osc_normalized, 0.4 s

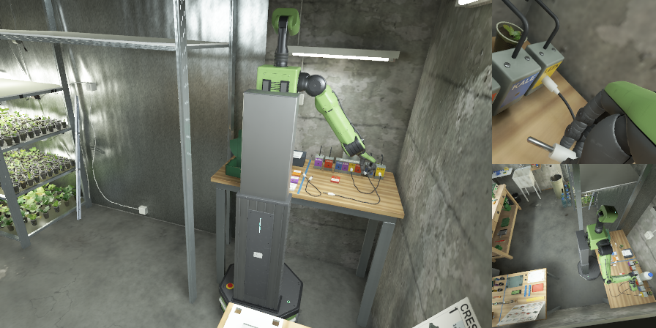R 369 -511 956, -5 -3 -100, 20 -98 2, 8, tips 15 32 125, 24 56 126, 6 54 125, -10 43 56. Base. Camera -1387 -258 1688, 88 25 -40, 29 -96 4

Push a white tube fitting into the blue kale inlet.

[0.159, -0.161, -0.043, 0.055, -0.080, -0.424, 1.00, 0.000, 0.000, 0.000, 0.000, 0.000, 0.000, 0.000, 0.000, 0.000, 0.000, 0.000, 0.000, 0.000, 0.000, 0.000]
